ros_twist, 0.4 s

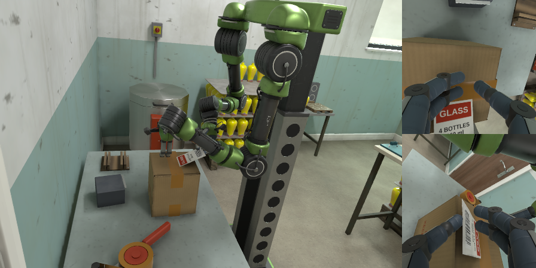R 244 65 255, 46 82 -34, 59 0 81, 14, tips 0 -16 145, 12 15 146, -12 15 146. L 403 60 250, 0 -31 -95, 0 -95 31, 13, tips 0 15 146, 12 -14 146, -12 -15 146. Base. Camera 558 1038 785, -27 -87 -41, -96 25 11

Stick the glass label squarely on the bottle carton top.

right_twist: {linear: {x: -0.004, y: -0.002, z: 0.020}, angular: {x: 0.00, y: -0.66, z: 0.01}}
right_gripper: {position: 0.014}
right_thumb: {thumb_x: 0.000, thumb_y: 0.000, thumb_z: 0.000}
right_index: {index_x: 0.000, index_y: 0.000, index_z: 0.000}
right_middle: {middle_x: 0.000, middle_y: 0.000, middle_z: 0.000}
left_twist: {linear: {x: -0.001, y: 0.000, z: 0.000}, angular: {x: 0.00, y: 0.00, z: 0.00}}
left_gripper: {position: 0.013}
left_thumb: {thumb_x: 0.000, thumb_y: 0.000, thumb_z: 0.000}
left_index: {index_x: 0.000, index_y: 0.000, index_z: 0.000}
left_middle: {middle_x: 0.000, middle_y: 0.000, middle_z: 0.000}
cmd_vel: {linear: {x: 0.000, y: 0.000}, angular: {z: 0.000}}
